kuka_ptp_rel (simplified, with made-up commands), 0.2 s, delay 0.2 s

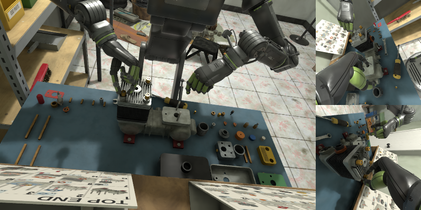R joints 68 70 -79 123 77 -34 -53, 461 -182 223, 64 2 -76, -4 100 -1, 5, tips 15 34 124, 16 64 125, 7 43 69, -10 41 62, -22 40 56. L joints 41 40 -46 124 67 -77 -8, 371 72 182, 0 0 -100, -31 95 0, 39, tips 15 -10 124, 15 -84 125, 7 -43 74, -10 -40 66, -21 -39 60. Torso joints 453. Base. Camera 892 -154 662, -66 13 -74, -1 98 18

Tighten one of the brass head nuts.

R: PTP_REL {A1 -1.06, A2 -0.61, A3 3.05, A4 -3.12, A5 16.78, A6 -1.41, A7 -21.84}
R: GRIP(10.2)
R: SET_middle({middle_x 0.0, middle_y -0.1, middle_z 1.1})
R: SET_ring({ring_x 0.0, ring_y 0.0, ring_z 1.3})
R: SET_little({little_x -0.2, little_y -0.1, little_z 1.1})
L: PTP_REL {A1 0.01, A2 -0.02, A3 -0.01, A4 -0.05, A5 0.01, A6 0.00, A7 -0.03}
